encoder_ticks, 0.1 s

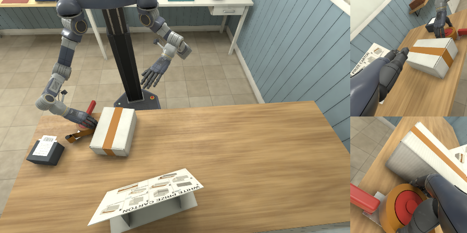R joints 51 45 -49 68 69 -89 -74, 513 -284 852, 1 0 -100, 33 94 0, 96, tips 15 -13 122, 22 107 124, 3 103 125, -13 100 121, -28 97 106. L joints 55 53 -51 109 75 -85 -18, 467 161 1054, 14 -18 -97, -60 77 -23, 27, tips 55 -104 74, 27 -143 97, 5 -150 106, -18 -145 98, -40 -124 84. Torso joints 592. Base. Camera 1147 70 1745, -52 17 -84, 26 97 3
2626,2565,1490,2817,2831,1031,1208,96,15,-13,122,22,107,124,3,103,125,-13,100,121,-28,97,106,2673,2650,1463,3291,2904,1082,1844,27,55,-104,74,27,-143,97,5,-150,106,-18,-145,98,-40,-124,84,592,0,0,2048

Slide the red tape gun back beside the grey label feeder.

2622,2569,1490,2810,2832,1032,1208,89,13,26,125,19,83,129,4,87,126,-11,90,122,-28,97,106,2670,2651,1462,3286,2903,1084,1843,27,55,-104,74,27,-143,98,5,-153,102,-18,-144,98,-40,-124,84,592,25,-8,2048
